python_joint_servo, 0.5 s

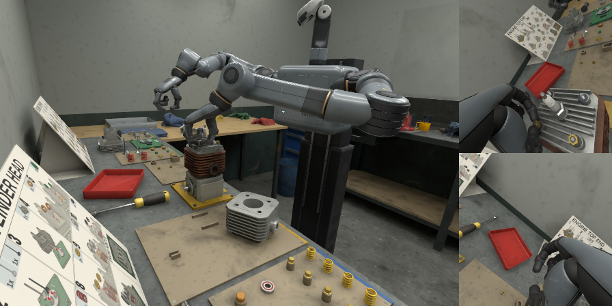R joints 58 108 -55 133 75 -58 58, 529 -326 236, -1 0 -100, 100 -10 -1, 9, tips 17 28 107, 26 64 109, 6 43 74, -13 40 67. L joints 66 47 -58 109 65 -66 27, 582 -14 175, 0 1 -100, -68 73 1, 0, tips 17 -39 106, 25 -59 108, 6 -44 69, -13 -40 62. Torso joints 670. Base. Camera 976 585 379, -62 -73 -29, -77 64 4
right.servo_j([1.020, 1.893, -0.960, 2.315, 1.306, -1.005, 1.011])
right.gripper.move(0.009)
right.move_thumb(0.017, 0.028, 0.107)
right.move_index(0.026, 0.064, 0.109)
right.move_middle(0.006, 0.043, 0.074)
right.move_ring(-0.013, 0.040, 0.067)
left.servo_j([1.156, 0.822, -1.005, 1.907, 1.138, -1.148, 0.480])
left.gripper.move(0.000)
left.move_thumb(0.017, -0.039, 0.106)
left.move_index(0.025, -0.059, 0.108)
left.move_middle(0.006, -0.044, 0.069)
left.move_ring(-0.013, -0.040, 0.062)
torso.move(0.670)
base.move(0.000, 0.000, 0.000)

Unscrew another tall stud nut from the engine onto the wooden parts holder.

right.servo_j([1.020, 1.892, -0.960, 2.315, 1.305, -1.005, 1.012])
right.move_thumb(0.018, 0.027, 0.107)
right.move_ring(-0.013, 0.040, 0.066)
left.servo_j([1.199, 0.643, -1.099, 1.922, 0.721, -1.678, 1.494])
left.move_thumb(0.019, -0.046, 0.103)
left.move_index(0.024, -0.051, 0.105)
left.move_middle(0.006, -0.044, 0.064)
left.move_ring(-0.013, -0.041, 0.058)
base.move(0.000, 0.000, 0.001)
